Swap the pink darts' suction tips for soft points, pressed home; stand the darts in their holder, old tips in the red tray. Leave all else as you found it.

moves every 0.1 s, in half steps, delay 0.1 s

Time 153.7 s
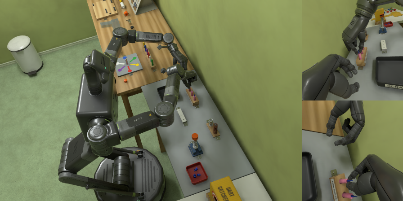C550 R511846571518597486554503584001t514533625i517554626m507544569r490541561l478539556e475794479 L497846600491591459426522564020t515470624i524435626m506436625r490460566l479461560e410796641

Rt500502500i499505500m500500503r500500502l501500502
R498486498i500499501
R498466498t500502500r500500502
R495452486t500492500i500505501r500499501l500500501
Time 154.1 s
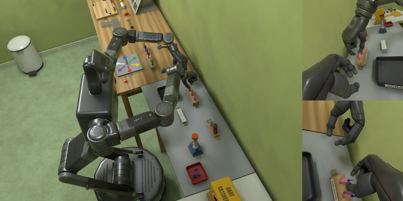C550 R511845571517597485554503584007t515532624i515565625m507544573r490541564l479539558e475794479 L497846600491591459426522564020t515470624i524435626m506436625r490460566l479461560e410796641

R490450463r500499501
R483454437r500499501 L492486496
R478454415i500502500 L480468491
R473456405e521482409 L467446488
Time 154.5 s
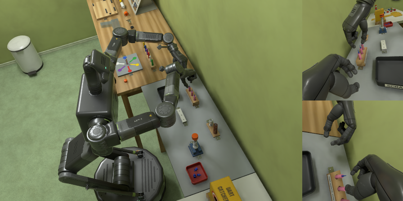C550 R510837565518597486554502584017t515525625i515569626m507544574r490540565l479539559e477789472 L497846600491591459426522564020t515470624i524435626m506436625r490460566l479461560e409796641

R471456398 L457428486
R471456400 L451420484
R473456403 L451418484
R476462415 L455430486
